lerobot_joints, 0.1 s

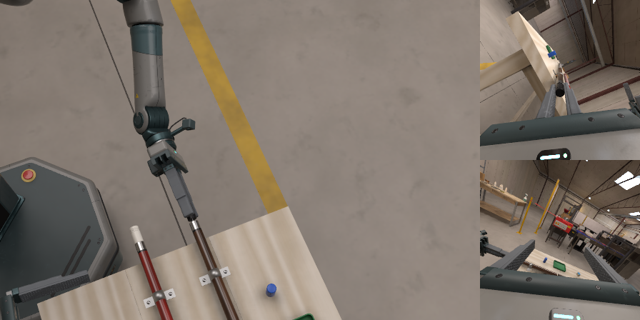R joints 34 79 -49 140 -7 -16 -118, 548 -214 314, 74 67 -7, 65 -68 33, 128. L joints 32 49 -82 105 -98 -30 37, 576 103 17, 71 -70 0, -21 -21 96, 20. Torso joints 765. Camera 845 -339 1444, -14 39 -91, 92 38 2
{"right_j1.pos": 34.5, "right_j2.pos": 78.6, "right_j3.pos": -48.9, "right_j4.pos": 140.0, "right_j5.pos": -7.4, "right_j6.pos": -15.8, "right_j7.pos": -118.1, "right_grip.pos": 100, "left_j1.pos": 32.1, "left_j2.pos": 49.1, "left_j3.pos": -82.0, "left_j4.pos": 104.7, "left_j5.pos": -97.7, "left_j6.pos": -30.2, "left_j7.pos": 36.7, "left_grip.pos": 16, "t1.pos": 765.0}

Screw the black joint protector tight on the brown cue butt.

{"right_j1.pos": 34.4, "right_j2.pos": 78.6, "right_j3.pos": -48.8, "right_j4.pos": 140.0, "right_j5.pos": -7.5, "right_j6.pos": -15.8, "right_j7.pos": -118.0, "right_grip.pos": 100, "left_j1.pos": 29.7, "left_j2.pos": 48.8, "left_j3.pos": -78.5, "left_j4.pos": 104.7, "left_j5.pos": -99.4, "left_j6.pos": -28.0, "left_j7.pos": -0.5, "left_grip.pos": 11, "t1.pos": 765.2}
